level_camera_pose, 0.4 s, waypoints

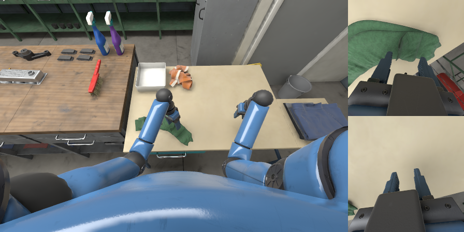R 378 694 383, 2 99 17, 99 0 -13, 35. L 1 725 342, 20 96 -19, 72 -28 -64, 58. Base. Camera 1596, 0 88 48, 100 0 0
R595674346502599517599500487035 L500681335520596481572472436058 B500500500

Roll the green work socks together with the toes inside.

L504682332496600504574506434066
